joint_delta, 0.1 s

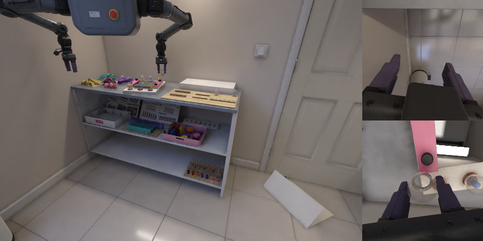R joints 80 38 -105 88 -69 -7 146, 498 -234 946, 0 0 -100, 12 99 0, 46. L joints 83 89 -107 121 -69 -12 87, 301 450 991, 0 0 -100, -53 -85 0, 76. Torso joints 712. Base. Camera -1108 -375 1239, 90 -2 -44, -2 -100 1

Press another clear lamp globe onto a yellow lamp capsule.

R497442507412496522484490 L500501500500500501499500 B500500500
